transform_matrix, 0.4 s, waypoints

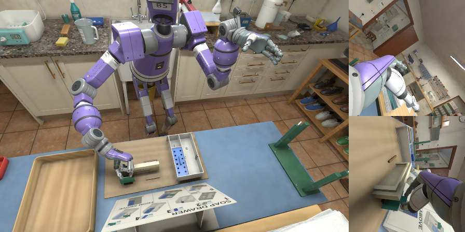R 572 -403 82, 73 -15 -67, 25 97 6, 11, tips 15 26 125, 16 60 126, 6 44 68, -10 38 60. L 563 139 565, 78 -63 3, -63 -78 2, 96, tips 15 12 123, 21 -106 124, 4 -106 125, -13 -107 122. Base. Camera 897 -399 863, -54 35 -77, 46 88 7
right matrix: -0.636 0.255 0.728 0.572 0.215 0.965 -0.150 -0.403 -0.741 0.061 -0.669 0.082; gripper: 0.011; thumb: 0.015 0.026 0.125; index: 0.016 0.060 0.126; middle: 0.006 0.044 0.068; ring: -0.010 0.038 0.060
left matrix: -0.008 -0.629 0.777 0.563 0.032 -0.777 -0.628 0.139 0.999 0.020 0.027 0.565; gripper: 0.096; thumb: 0.015 0.012 0.123; index: 0.021 -0.106 0.124; middle: 0.004 -0.106 0.125; ring: -0.013 -0.107 0.122
base: 0.000 0.000 0.000

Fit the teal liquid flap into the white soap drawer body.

right matrix: -0.636 0.255 0.728 0.576 0.214 0.965 -0.151 -0.367 -0.741 0.060 -0.668 0.148; gripper: 0.000; thumb: 0.016 0.038 0.122; index: 0.017 0.050 0.123; middle: 0.006 0.044 0.067; ring: -0.010 0.038 0.059
left matrix: -0.009 -0.629 0.777 0.563 0.032 -0.777 -0.628 0.140 0.999 0.019 0.027 0.565
